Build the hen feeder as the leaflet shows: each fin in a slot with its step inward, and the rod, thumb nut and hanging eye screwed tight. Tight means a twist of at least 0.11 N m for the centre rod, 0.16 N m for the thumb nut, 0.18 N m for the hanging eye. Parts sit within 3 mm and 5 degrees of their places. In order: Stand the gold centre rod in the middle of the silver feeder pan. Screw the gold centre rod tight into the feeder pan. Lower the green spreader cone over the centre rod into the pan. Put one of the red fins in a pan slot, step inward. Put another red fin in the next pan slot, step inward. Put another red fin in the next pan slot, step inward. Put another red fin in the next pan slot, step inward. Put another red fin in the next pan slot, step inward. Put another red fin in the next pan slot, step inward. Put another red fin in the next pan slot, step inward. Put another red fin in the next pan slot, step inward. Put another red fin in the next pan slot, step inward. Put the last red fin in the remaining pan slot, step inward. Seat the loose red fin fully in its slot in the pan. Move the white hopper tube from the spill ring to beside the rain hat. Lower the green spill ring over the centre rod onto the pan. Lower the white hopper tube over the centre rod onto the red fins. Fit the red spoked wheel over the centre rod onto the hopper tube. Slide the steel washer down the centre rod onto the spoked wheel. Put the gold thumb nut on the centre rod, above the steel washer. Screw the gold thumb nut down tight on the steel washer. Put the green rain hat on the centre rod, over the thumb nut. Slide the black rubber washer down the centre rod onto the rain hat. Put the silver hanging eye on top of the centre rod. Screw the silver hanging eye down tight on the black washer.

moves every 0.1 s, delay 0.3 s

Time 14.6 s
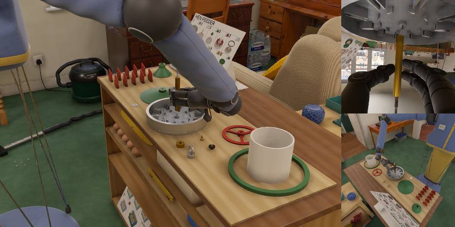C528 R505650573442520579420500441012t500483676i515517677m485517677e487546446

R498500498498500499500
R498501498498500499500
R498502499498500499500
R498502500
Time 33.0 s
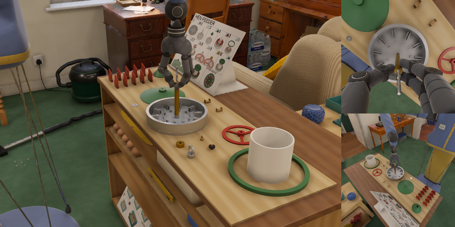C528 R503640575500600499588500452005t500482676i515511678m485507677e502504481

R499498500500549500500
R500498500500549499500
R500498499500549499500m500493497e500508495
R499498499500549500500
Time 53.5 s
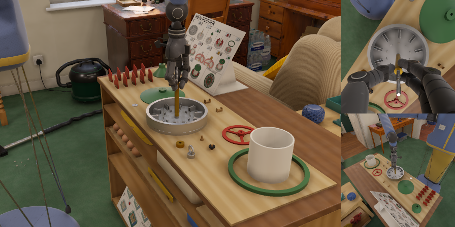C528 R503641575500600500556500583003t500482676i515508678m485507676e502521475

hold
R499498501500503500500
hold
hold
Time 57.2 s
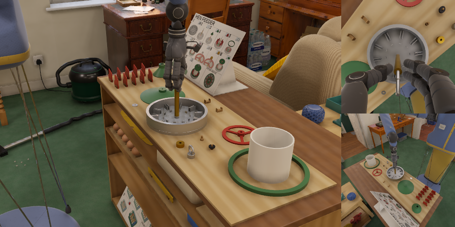C528 R503641575500600499467499406021t500477677i515521678m485521678e502504481

R498499501t500505500i500495500m500495500
R498499501500501499500
R498498501500502499500t500505500i500495500m500495500
R498498501500502500500t500499500i500495500m500495500
Ri500495500m500495500
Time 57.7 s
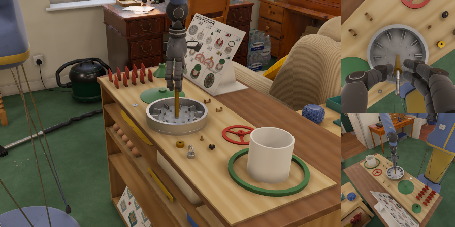C528 R503641575500600499471499404021t500478677i515521678m485521678e502504481

R498499500500502500500i500495500m500495500
Ri500495500m500495500
R499499501500503500500i500495500m500495500
R499498502500507500500t500505499i500497499m500498499
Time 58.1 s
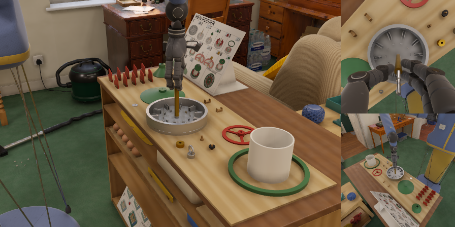C528 R503641575500600499469499405012t500480677i515515678m485514678e502504481

R499498501500513500500t500513495i500492496m500493496
R499499501500527500500t500519491i500487493m500487493
R499498501500540500500t500515493i500489494m500489495e500507496
R498498500500548500500t500514494i500490495
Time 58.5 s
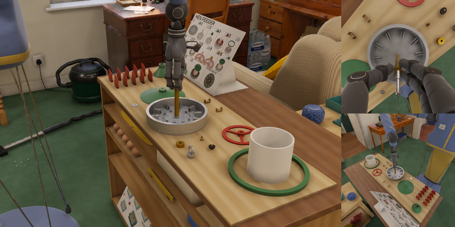C528 R503641575500600499463499407008t500480677i515510679m485510679e502505481

R498498500500549499500t500515493i500488494m500489495e500507496
R498497501500548499500t500518492i500487494m500488494
R498497501500548500500i500486493m500487494
R498498500500548500500t500519492e499509494
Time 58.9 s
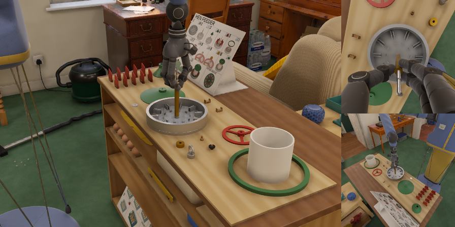C528 R503642575499600499422499437003t500483676i515509677m485508677e502508480

R498497501500548500500
R498497501500549500500e499507495
R498498501500547500500
R498497501500539500500
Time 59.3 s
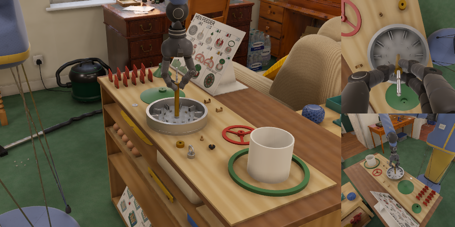C528 R503642575500600500400500503002t500483676i515509677m485507676e502511478

R498497501500531500500e500505498
R498497501500526499500
R498497502500525499500
R498497502500525500500
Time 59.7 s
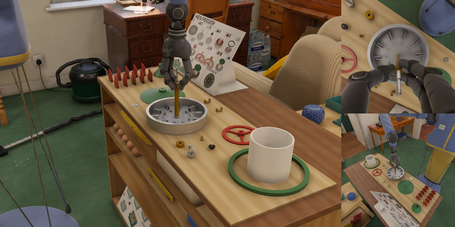C528 R503642575500600500423500564002t500483676i515509677m485507676e502514477

R498497502501525500500e499503498
R498497502501525500500
R498497502500525500500
R498497502500525500500
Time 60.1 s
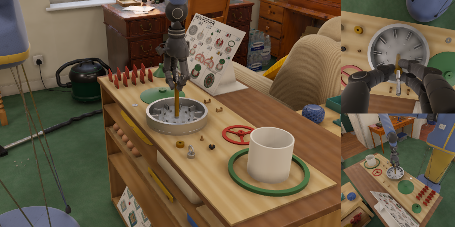C528 R503642575500600499452501588002t500483676i515509677m485507676e502515477

R498497502500525500500
R498497502500525500500e499503496
R498497502500524500500
R498497502501525500500
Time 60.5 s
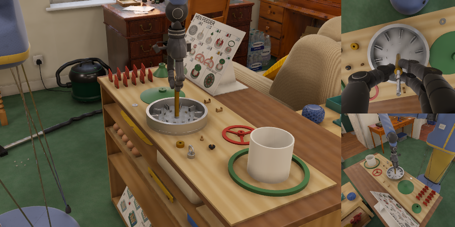C528 R503642575500600499487501599002t500483676i515509677m485507676e502516476

R498497502501525500500
R498497502500525500500e500503498
R499497503500525500500
R499497503500525500500
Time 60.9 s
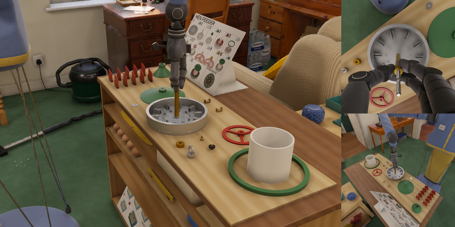C528 R503642575500600500524500597002t500483676i515509677m485507676e502518476

R498497502500524499500e500502499
R499497502500518499500
R499497503501512500500
R499498500500500500500
